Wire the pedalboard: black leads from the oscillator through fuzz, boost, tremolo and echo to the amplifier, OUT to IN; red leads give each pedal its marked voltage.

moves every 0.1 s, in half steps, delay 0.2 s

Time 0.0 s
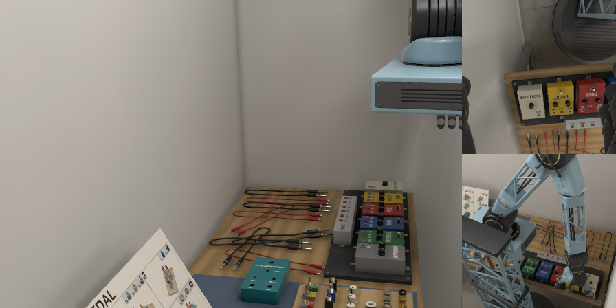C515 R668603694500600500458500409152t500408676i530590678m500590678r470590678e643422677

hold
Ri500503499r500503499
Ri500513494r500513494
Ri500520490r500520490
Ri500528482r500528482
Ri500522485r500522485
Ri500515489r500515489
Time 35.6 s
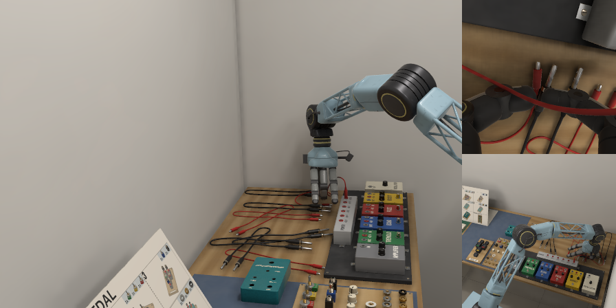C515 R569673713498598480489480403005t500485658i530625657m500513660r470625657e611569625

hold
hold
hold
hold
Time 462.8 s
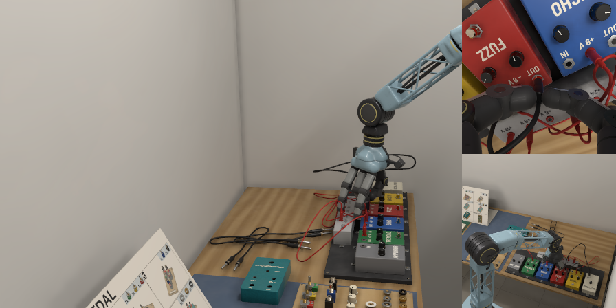C515 R597658663495600504425499433005t500485658i530595676m500513660r470595676e668524594

R499528498
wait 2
R501516497t500522486i500503499m500467477r500502499
R501504497t500512492i500514492m500481488r500512494
R501502497t500500498i500517491m500498498r500522487
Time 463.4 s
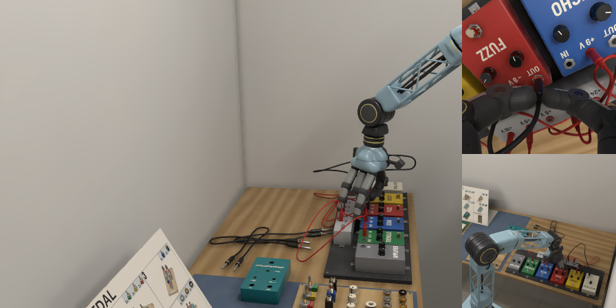C515 R597658663495600504425499433005t500485658i530595676m500513660r470595676e668524594

R501500497t500495499i500526483m500505500r500521487
R501488497t500494499i500517488m500507500r500515489
R503472497i500510492r500510493
R516460482t500498500i500505496m500503500r500507495
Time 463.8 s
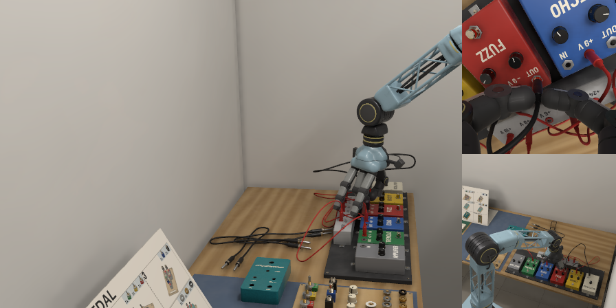C515 R597658662496600503425499433008t500483658i530617663m500514660r470616664e669525593

R529450471r500505496
R522434476
R505420491
R490410491497506499500r500503497
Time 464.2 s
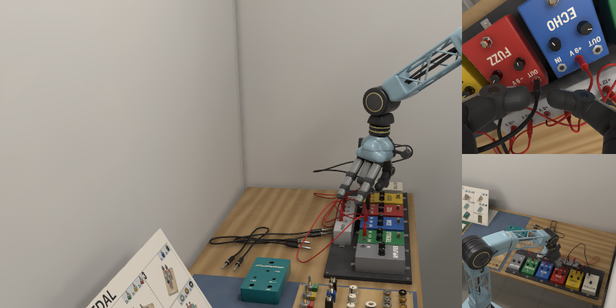C515 R601648658495600503425499433016t500479657i530623659m500518660r470624658e675522588

R478408479495514498500
R458424457495526498500
R439448443492540497500
R424472452490554498500
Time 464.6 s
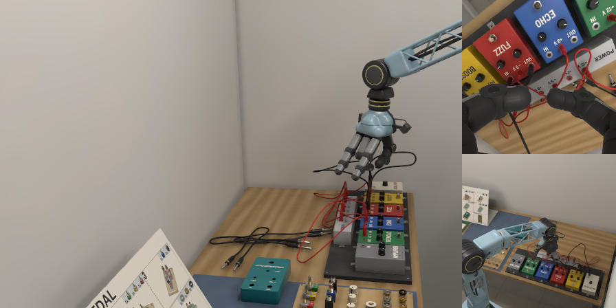C515 R598628654496600502421498439016t500480658i530623659m500518660r470622659e682521582

R413492473492562501500r500503497
R412508497494566502500
R415516514499566503500
R417522524500566504500
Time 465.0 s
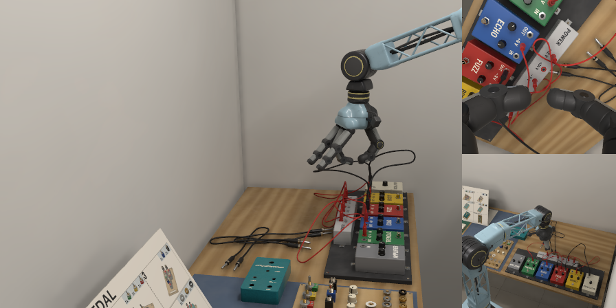C515 R581623646497600498403497477016t500480658i530623659m500518660r470623659e676521584

R418524527500568504500
R418524527502568504500
R416526528502566504500
R416524528502566504500
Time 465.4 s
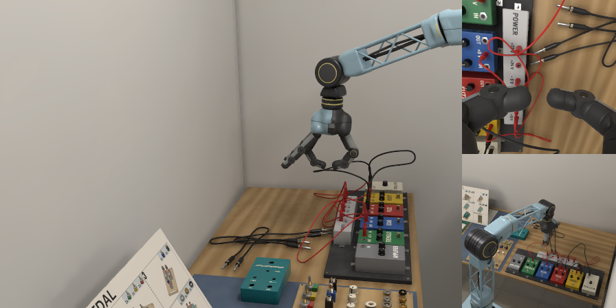C515 R563627651496600500404496528016t500480658i530623659m500518660r470622659e661526590

R419524529503566503500
R421530529503566503500
R425536527503568503500
R430546529503568503500
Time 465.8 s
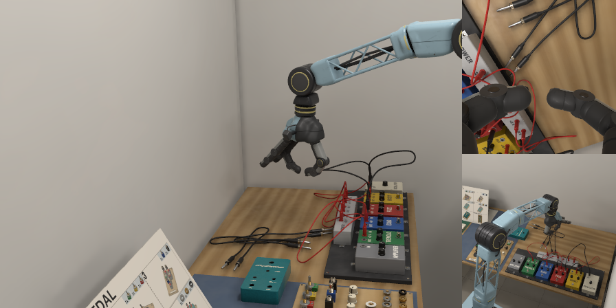C515 R545633657496600504430494571016t500480658i530623659m500518660r470622659e644533595

R434558529503566503500t500501500m500498500r500502498
R440568532503566503500i500502498m500498499
R445574534503566501500t500503499i500498501m500495498r500499501
R448580532503564501500t500500501i500502498m500499500r500503497
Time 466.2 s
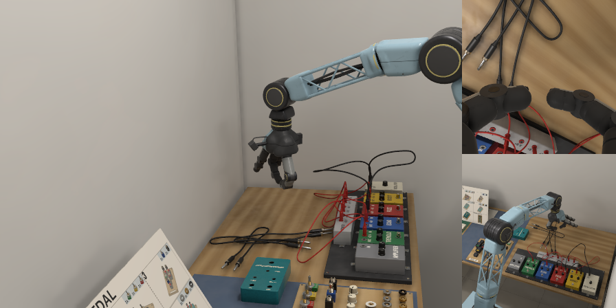C515 R530644663499600507475493596015t500480657i530623659m500518660r470622660e627543598

R453588528503558501500t500502499i500502498m500497499r500502498
R466588518503540501500t500500501i500503497m500501501r500504496
R483582511503522501500i500505496r500505496
R495564504m500502501
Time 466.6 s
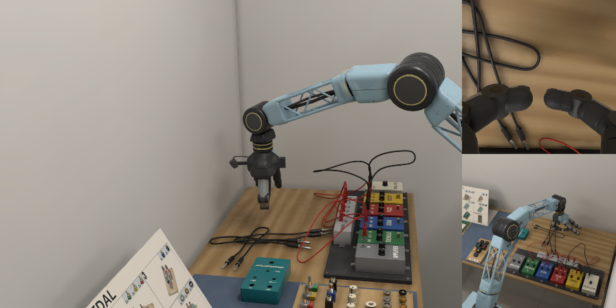C515 R519662670504600508520491598010t500481657i530620661m500515659r470621661e609559600

R500548500i500505496
R502524499i500505496r500501499
R500506500501500502500i500503497
hold
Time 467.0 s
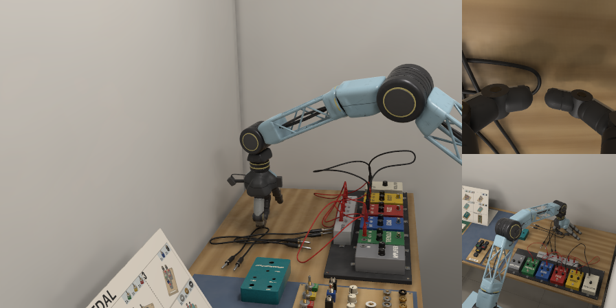C515 R518675671504600509526490596012t500481658i530623659m500516660r470625657e603565602

hold
Ri500503497
R501504502
R499510503498500501500
R499512503
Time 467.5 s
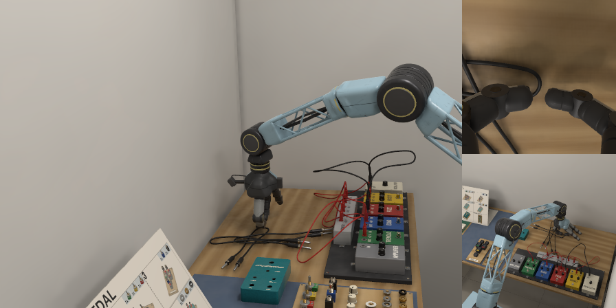C515 R518675671503600509526490596012t500481658i530622659m500516660r470625657e603565601

R500510504499500503500
R499510503
R500510500
R499512498
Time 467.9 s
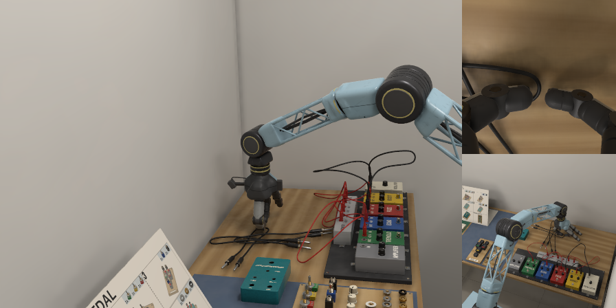C515 R517677671503600508526491596012t500481658i530622659m500516660r470625657e603566603

R500510500
R500512500
R500500500
hold
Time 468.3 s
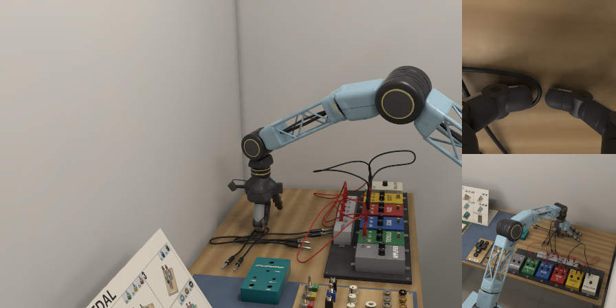C515 R517679671502600508526492596012t500481658i530622659m500516660r470625657e602567603

hold
hold
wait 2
R503500507
R505498517
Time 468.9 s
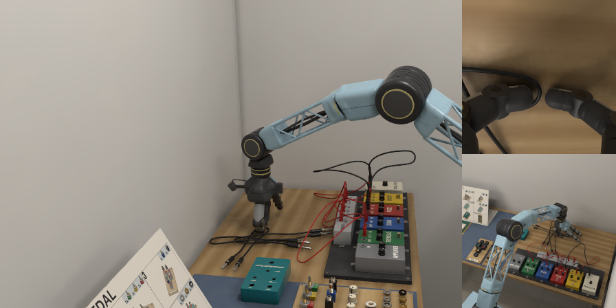C515 R517679671502600508526492596012t500482658i530622659m500516660r470625657e602567603

R509498531
R512500538
R514500544
R512500545498500501500
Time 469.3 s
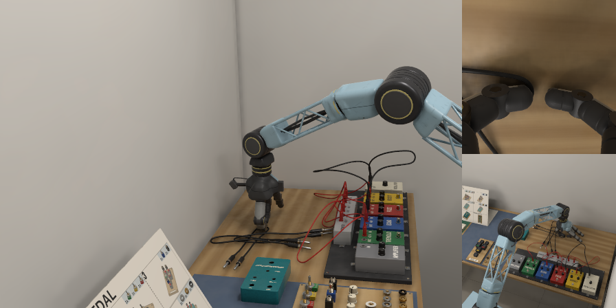C515 R519679676502600508526492596012t500481658i530622659m500516660r470625657e603567605

R511502543
R512502545
R512500545
R513500547t500500499
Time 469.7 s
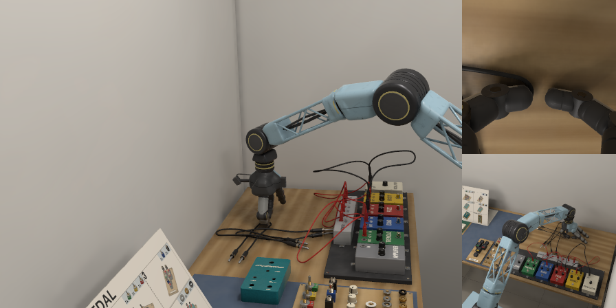C515 R521679685502600507526493596012t500481658i530622659m500516660r470625657e603569611

R512500545
R512500545
R514500544498500501500
R513498542t500501500
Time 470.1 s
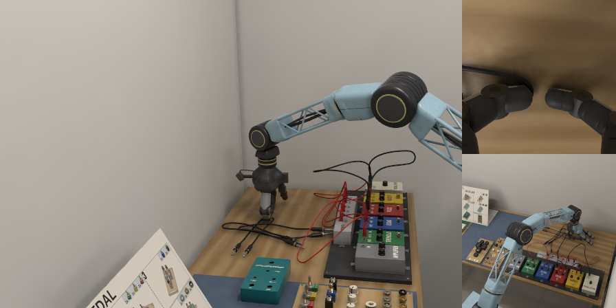C515 R524679695502600507526493596012t500481658i530622659m500516660r470625657e604572617

R511500537
R507500527
R504500516
hold
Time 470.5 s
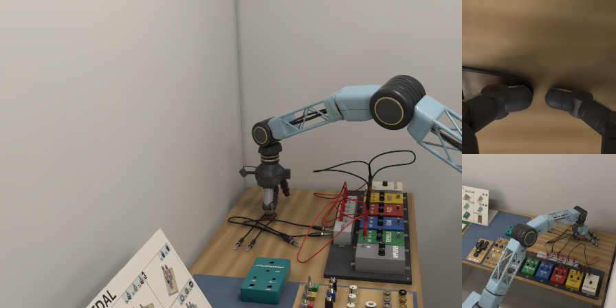C515 R526679704501600506526494596012t500481658i530622659m500517660r470625657e605575623

hold
R500500500
R500500500
R498498496
R498492490
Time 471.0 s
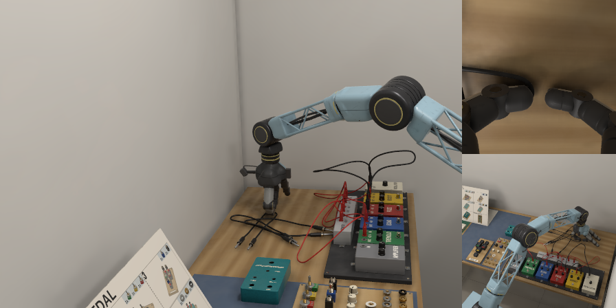C515 R526679705501600506526494596012t500481658i530622659m500517660r470625657e605576624

R498474486500496500500
R497456482500488500500
R500454470501466497500
R504464457501444497500t500501500i500503498m500499500
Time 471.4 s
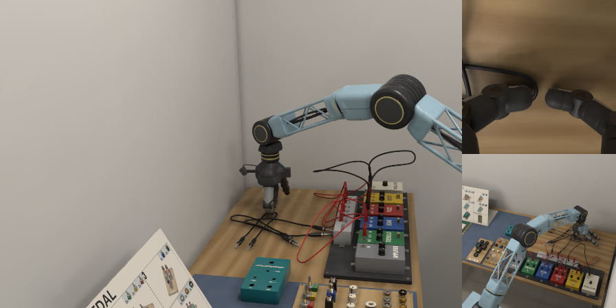C515 R526676703501600506525494597012t500481658i530622659m500517660r470625657e605574622

R507472454502434499500
R508478458502432499500t500502499i500500499m500496498r500497503
R508480456502432499500t500502500i500501499m500498500r500499500
R506482456502432499500t500501500i500500501m500498500r500499501
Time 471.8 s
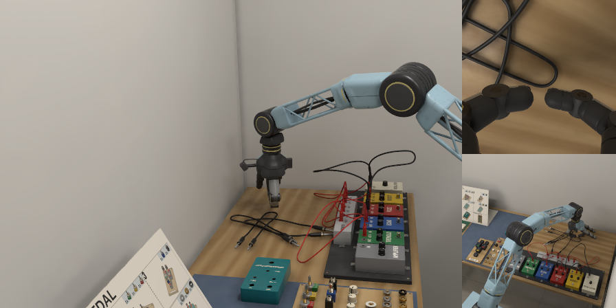C515 R526668695499600508488492599011t500482658i530623658m500516660r470625657e611565618

R506482456502432499500i500502499m500500501r500501499
R508486456500432500500i500499500m500499500
R508490456500432500500t500502499i500497502m500496498r500500499
R507492454501432502500t500500501i500501499m500499500r500502498
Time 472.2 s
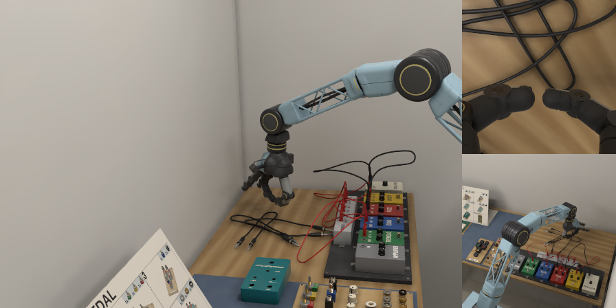C515 R528664685495600508440491580007t500483657i530625657m500514659r470622660e619556616

R506498452501432502500t500502499i500499501m500498499r500501499
R507500454500432500500t500500501i500502499m500502502r500505496
R507506454500432500500
R506510452498432501500r500504496
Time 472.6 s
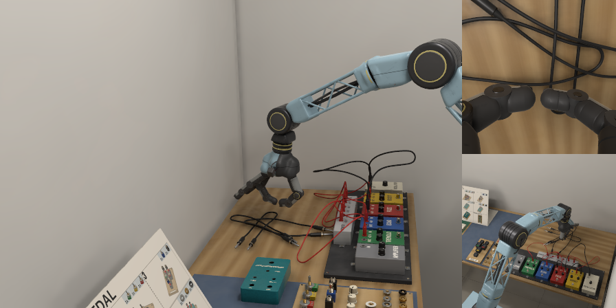C515 R529663675490599505408489539005t500484658i530624657m500512659r470620661e627550616

R505512450498432501500m500501500
R505514450498432501500r500501499
R504518453500438500500
R505524459500446500500
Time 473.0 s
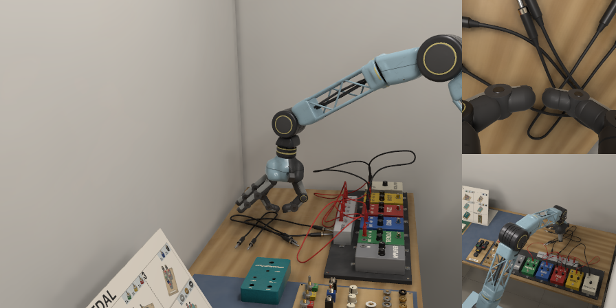C515 R531665664489599499401489487006t500484658i530625657m500513660r470624657e632547618

R500532470497466499500
R499534483497486499500
R499522492
hold
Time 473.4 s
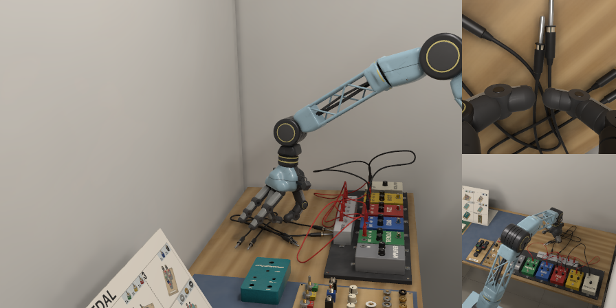C515 R531670655490599494414488450007t500484658i530625657m500514660r470625657e633548621

hold
hold
R500500500500502500500
R502504499500510500500
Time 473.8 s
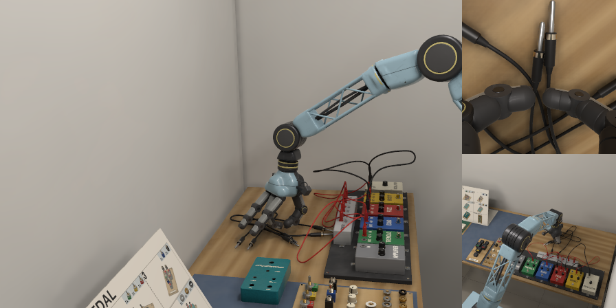C515 R531672654490599494415488449007t500484658i530625657m500514660r470625657e632549621

R503508497501520502500
R504510494501524502500
R504508494500524500500
R503508497500518500500
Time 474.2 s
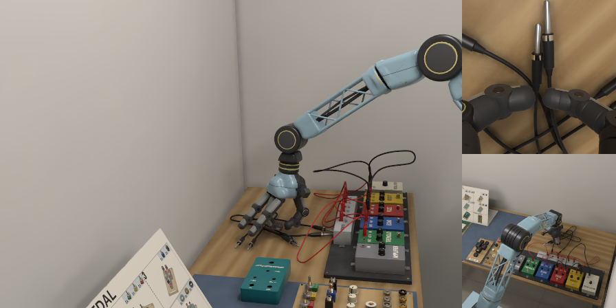C515 R532674654489599495410488458007t500484658i530625657m500514660r470625657e632548620

R502510499500510500500
R500510500
R500512500
R500512500
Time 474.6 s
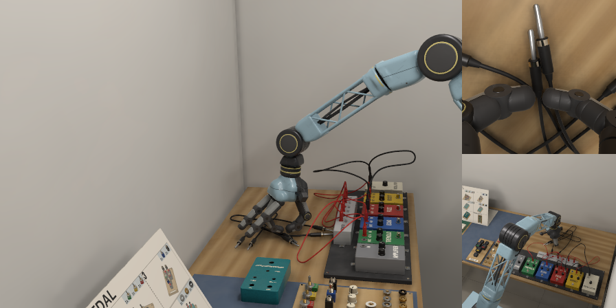C515 R532676653489599496406488469007t500484658i530625657m500514660r470625657e631548618

R500510500
hold
R500500500
hold
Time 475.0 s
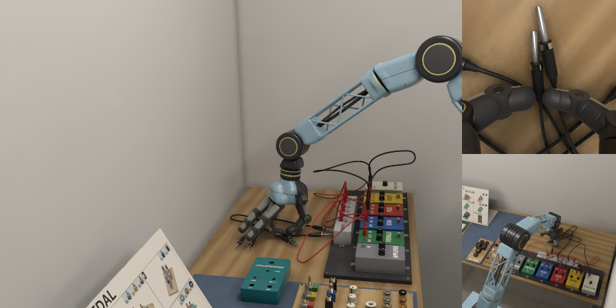C515 R532678653489599496406488469007t500484658i530625657m500514660r470625657e631548618

hold
Rt500501500
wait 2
R500500500m500499500
R502498499t500501499m500498499
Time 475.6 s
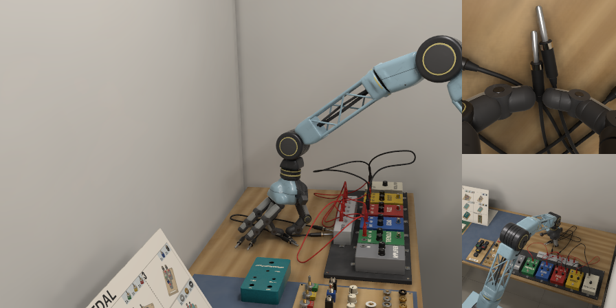C515 R532678653489599496406488469006t500484658i530625657m500514660r470625657e631548618

Rt500504498i500498502m500494497r500496504
Rt500506497i500493506m500490495r500493506
Rt500507496i500492507m500489494r500493506
Ri500492507r500492506
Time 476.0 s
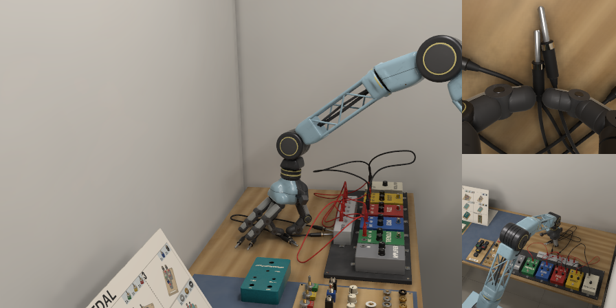C515 R532678653489599496406488469005t500485658i530625657m500513660r470624657e631548618

Ri500492506r500492506
Ri500492506r500492506
Ri500493505r500492505
R500498500i500493504m500489494r500492505
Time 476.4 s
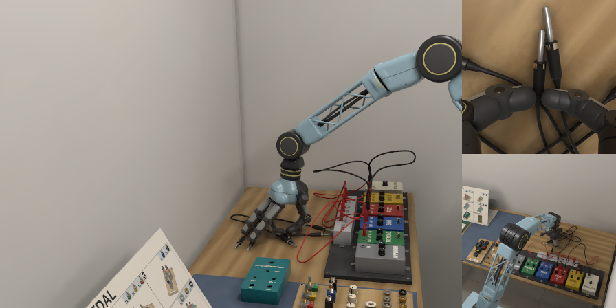C515 R532678653489599496406488468005t500485658i530615665m500513660r470615665e631548618

R500494500i500497502r500492505
R500490500i500497502r500492505
R500492500i500495503r500493504
Ri500497502r500496502
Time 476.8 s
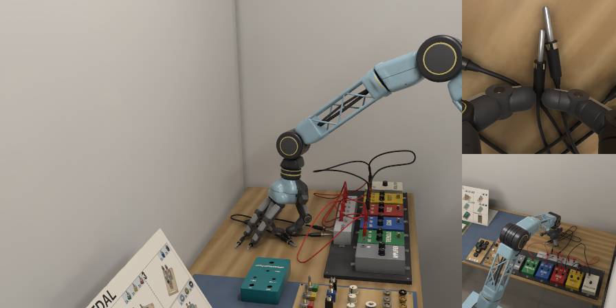C515 R532677653489599496406488469005t500485658i530607671m500513660r470606671e631548618

hold
Ri500499500r500498500
R501498502500498500500i500500499r500498501
R502500510502484499500
R505500522502470499500i500496502r500497501
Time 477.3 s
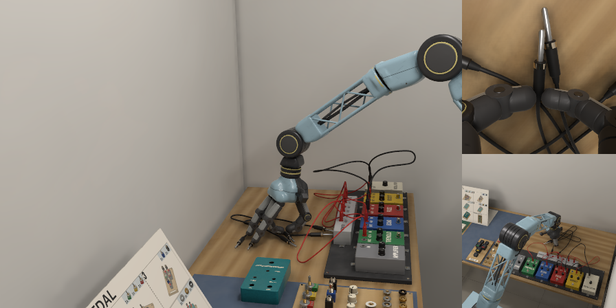C515 R532676653489599496406488469005t500485658i530604673m500513660r470599675e631548618

R505500528501462497500i500493503r500498501
R506500530501458497500
R506502530501456497500
R508502529501458497500t500508496i500497501r500499500
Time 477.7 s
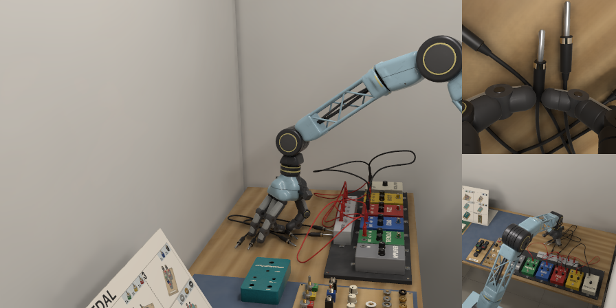C515 R533676657490599495414489451005t500485658i530600674m500513660r470595676e632549622

R506506524502468499500
R504510514502478499500i500499501r500499500
R503508507t500505497i500507497m500492496r500507497
Rt500501498i500520489m500498499r500517490
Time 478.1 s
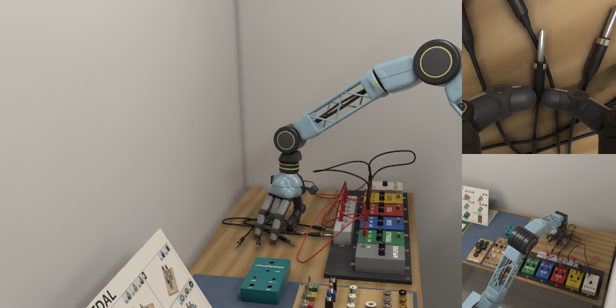C515 R534677663493600493432490427005t500485658i530595676m500513660r470596676e633553629

R500502500502500499500t500498499i500522486m500502500r500521487
R499502498i500520486r500520486
Rt500497500i500514489m500503501r500515488
Rt500498500
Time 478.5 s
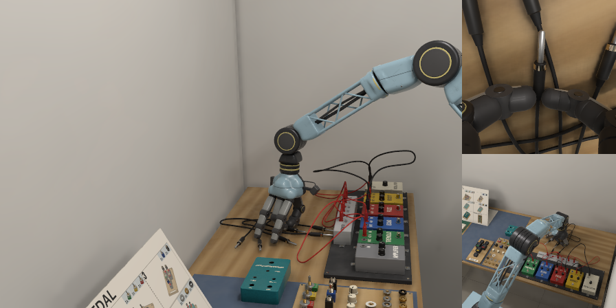C515 R535678664494600494436491424005t500484658i530611668m500513660r470610668e633553630

R500498500t500499500m500501500r500504497
R500496500
R499484498
R499474492500502500500
